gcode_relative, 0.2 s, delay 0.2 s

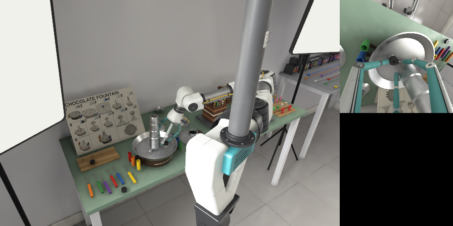R 489 -256 101, 27 28 -92, 44 81 38, 44, tips 0 -30 200, 24 14 200, -24 14 200. Base. Camera -227 483 907, 57 -63 -52, -74 -67 1

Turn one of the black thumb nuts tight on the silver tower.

G91 G1 X-5.4 Y5.7 Z-1.0 A2.3 B2.6 C-8.2 S43.4
